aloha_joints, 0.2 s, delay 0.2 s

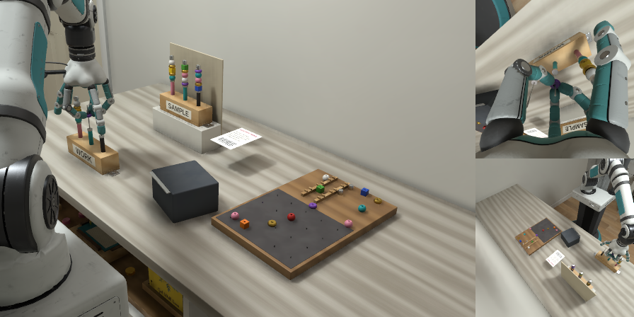R joints -52 44 71 0 65 46, 465 518 124, 0 0 -100, 99 10 0, 12, tips 0 -15 132, 89 -29 145, 9 11 132, -8 11 132, -89 -29 145. Torso joints 614. Base. Camera -111 -565 622, 64 62 -46, 71 -70 3
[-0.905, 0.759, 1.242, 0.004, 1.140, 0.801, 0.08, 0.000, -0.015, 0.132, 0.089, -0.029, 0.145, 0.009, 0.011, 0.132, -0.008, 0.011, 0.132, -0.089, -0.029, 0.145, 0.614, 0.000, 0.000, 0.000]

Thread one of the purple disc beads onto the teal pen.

[-0.905, 0.796, 1.262, 0.004, 1.080, 0.801, 0.00, 0.000, -0.008, 0.126, 0.090, -0.029, 0.145, 0.007, 0.006, 0.130, -0.006, 0.007, 0.130, -0.089, -0.029, 0.145, 0.615, 0.000, 0.000, 0.000]
